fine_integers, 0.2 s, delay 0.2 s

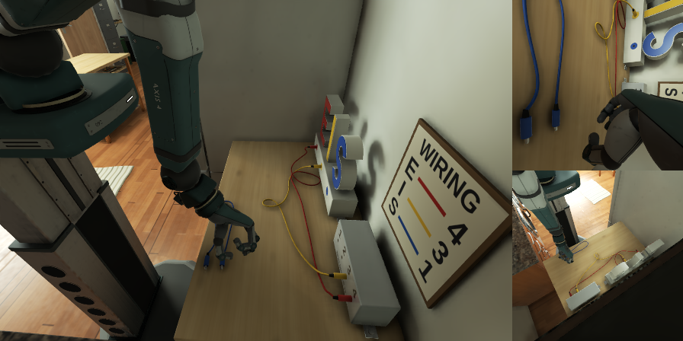R 436 -159 53, 8 -60 -80, 85 46 -26, 12, tips 17 28 106, 17 66 108, 6 44 74. Base. Camera 503 -454 541, -5 78 -62, 100 5 -3
43628,-15915,5323,12748,23399,-7266,1181,1723,2806,10632,1748,6619,10766,606,4356,7404,0,0,0

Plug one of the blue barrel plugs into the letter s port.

37855,-15630,3724,16121,21618,-5729,1198,1784,2735,10585,1746,6594,10756,603,4377,7412,5,0,-3
